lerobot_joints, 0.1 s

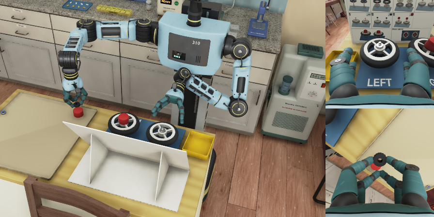R joints 88 73 -83 93 -90 95 -117, 473 -415 136, 0 1 -100, 73 -68 0, 22, tips 18 -19 130, 19 20 131, -19 5 130, -19 -5 130. L joints 17 14 -77 130 -47 -97 153, 387 -6 108, 93 -1 -37, -1 -100 0, 112, tips 19 66 131, 19 -66 131, -19 -66 131, -19 66 131. Torso joints 690. Base. Camera 1495 290 1112, -73 -21 -64, -31 95 4
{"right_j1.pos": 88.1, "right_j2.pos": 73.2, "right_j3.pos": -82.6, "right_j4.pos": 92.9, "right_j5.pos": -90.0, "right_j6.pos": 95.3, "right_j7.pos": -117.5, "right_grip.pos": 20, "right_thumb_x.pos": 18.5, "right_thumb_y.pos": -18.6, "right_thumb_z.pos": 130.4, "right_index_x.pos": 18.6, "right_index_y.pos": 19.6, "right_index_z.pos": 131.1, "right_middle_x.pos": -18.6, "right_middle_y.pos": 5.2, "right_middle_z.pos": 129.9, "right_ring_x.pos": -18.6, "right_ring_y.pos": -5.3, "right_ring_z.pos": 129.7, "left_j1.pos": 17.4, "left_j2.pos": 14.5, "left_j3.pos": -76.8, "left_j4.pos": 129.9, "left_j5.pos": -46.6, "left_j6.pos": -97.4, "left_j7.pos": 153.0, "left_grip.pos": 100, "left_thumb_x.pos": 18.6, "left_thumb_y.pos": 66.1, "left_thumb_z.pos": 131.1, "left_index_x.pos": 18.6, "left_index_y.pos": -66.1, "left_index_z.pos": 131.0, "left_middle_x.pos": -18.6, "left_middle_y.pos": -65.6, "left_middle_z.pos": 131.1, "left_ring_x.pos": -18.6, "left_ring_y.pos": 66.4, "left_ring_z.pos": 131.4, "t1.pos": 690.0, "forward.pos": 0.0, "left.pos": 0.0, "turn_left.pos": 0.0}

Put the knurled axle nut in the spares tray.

{"right_j1.pos": 86.7, "right_j2.pos": 75.1, "right_j3.pos": -82.7, "right_j4.pos": 85.9, "right_j5.pos": -91.1, "right_j6.pos": 94.0, "right_j7.pos": -113.9, "right_grip.pos": 7, "right_thumb_x.pos": 18.5, "right_thumb_y.pos": -3.8, "right_thumb_z.pos": 124.9, "right_index_x.pos": 18.6, "right_index_y.pos": -3.4, "right_index_z.pos": 122.0, "right_middle_x.pos": -18.6, "right_middle_y.pos": -13.7, "right_middle_z.pos": 119.2, "right_ring_x.pos": -18.6, "right_ring_y.pos": 13.5, "right_ring_z.pos": 119.3, "left_j1.pos": 17.4, "left_j2.pos": 14.5, "left_j3.pos": -76.8, "left_j4.pos": 129.9, "left_j5.pos": -46.6, "left_j6.pos": -97.4, "left_j7.pos": 153.0, "left_grip.pos": 100, "left_thumb_x.pos": 18.6, "left_thumb_y.pos": 66.1, "left_thumb_z.pos": 131.1, "left_index_x.pos": 18.6, "left_index_y.pos": -66.1, "left_index_z.pos": 131.0, "left_middle_x.pos": -18.6, "left_middle_y.pos": -65.7, "left_middle_z.pos": 131.0, "left_ring_x.pos": -18.6, "left_ring_y.pos": 66.3, "left_ring_z.pos": 131.5, "t1.pos": 690.0, "forward.pos": 0.1, "left.pos": 0.2, "turn_left.pos": 0.0}
